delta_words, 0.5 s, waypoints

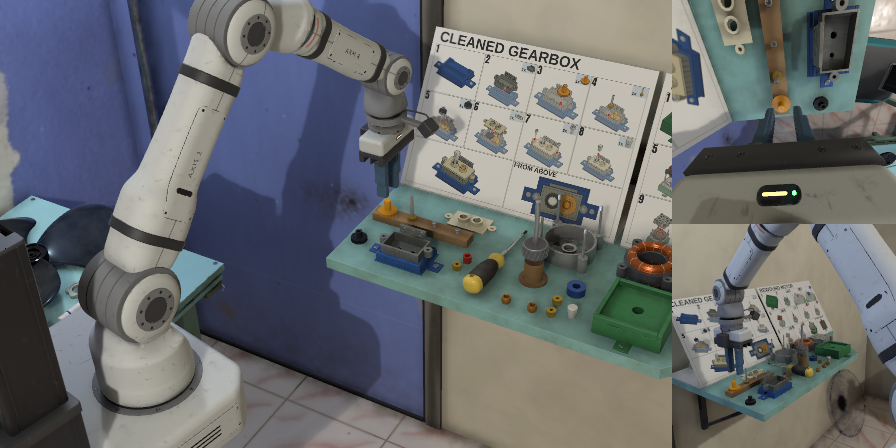R 37 1029 1564, -1 100 -1, -54 -1 -84, 26. Camera 1108, -3 58 82, 100 5 0

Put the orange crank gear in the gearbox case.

R left 1 down 35 away 6 tipaway 0
